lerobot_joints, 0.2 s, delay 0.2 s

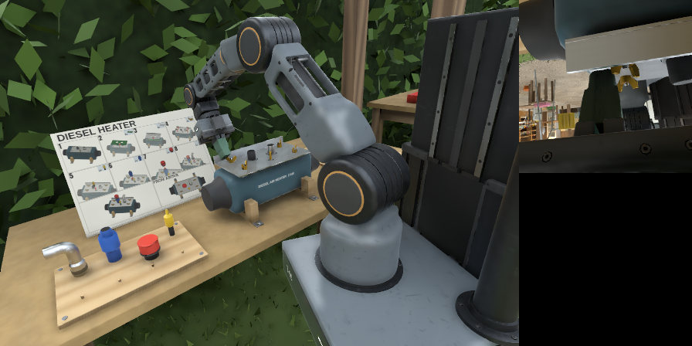R joints 64 38 78 2 100 3, 258 -382 163, -22 54 -81, -92 -39 0, 0. Torso joints 412. Base. Camera 308 394 429, -17 -90 -40, -97 22 -8
{"j1.pos": 63.5, "j2.pos": 38.1, "j3.pos": 77.9, "j4.pos": 2.2, "j5.pos": 99.5, "j6.pos": 3.4, "grip.pos": 0, "t1.pos": 412.5, "forward.pos": 0.0, "left.pos": 0.0, "turn_left.pos": 0.0}

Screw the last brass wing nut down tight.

{"j1.pos": 64.9, "j2.pos": 37.9, "j3.pos": 75.7, "j4.pos": 1.4, "j5.pos": 98.7, "j6.pos": 2.6, "grip.pos": 15, "t1.pos": 412.5, "forward.pos": 0.0, "left.pos": 0.0, "turn_left.pos": 0.0}
